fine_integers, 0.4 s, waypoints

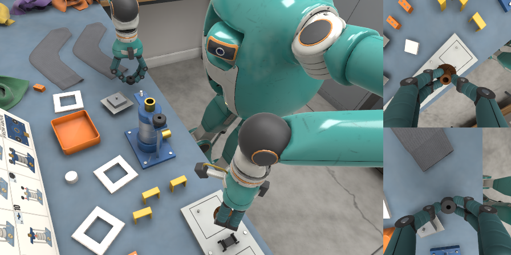R 361 -148 52, 0 0 -100, -100 6 0, 21, tips 0 -19 144, 12 19 146, -12 20 146. L 335 398 122, 0 0 -100, -70 -71 0, 11, tips 0 14 145, 12 -14 146, -12 -14 146. Base. Camera 560 542 629, -38 -55 -75, -88 45 12
36108,-14760,5213,21452,-22871,-10,2139,0,-1878,14404,1151,1908,14598,-1152,2035,14559,33538,39765,12212,29042,-11914,-60,1144,0,1428,14467,1151,-1447,14581,-1151,-1406,14590,0,0,0

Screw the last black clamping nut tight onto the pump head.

37320,-7200,12250,26416,-16904,31,664,0,1138,12777,1152,-687,13406,-1151,-514,13512,33541,39770,12213,29040,-11914,-56,0,0,-162,13767,1151,-347,14181,-1152,-299,14181,6,-12,-3
